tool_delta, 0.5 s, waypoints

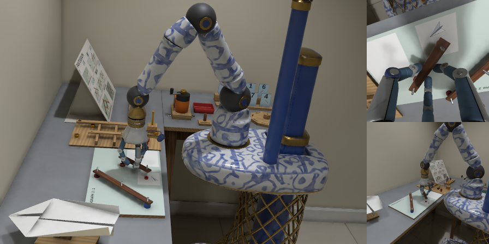R -92 809 1445, 1 100 2, -65 2 -76, 26, tips 0 -22 147, 17 11 146, -18 11 146. Base. Camera 862, 4 40 91, 99 -10 0

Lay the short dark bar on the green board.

R501502513498498499496t500503499i499498499m501498500 B500500500
